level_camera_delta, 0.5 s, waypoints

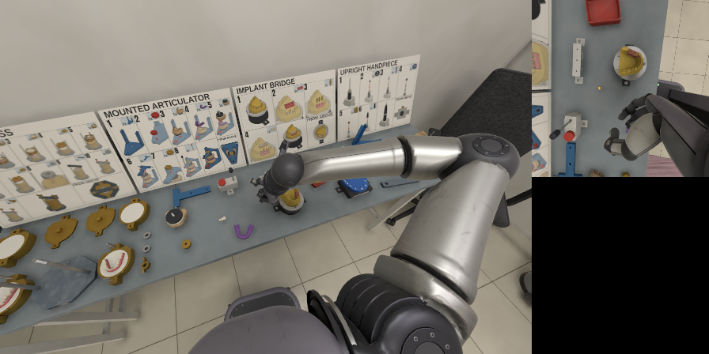R -30 474 303, -73 53 43, 50 85 -19, 9, tips 15 24 91, 15 55 92, 6 37 62, -8 34 56. Base. Head -14 54. Camera 615, 0 81 59, 100 0 0

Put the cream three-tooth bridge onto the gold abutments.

R460500485534429473500t500500500i500502500m500500500r500500499 B500500500 E505498
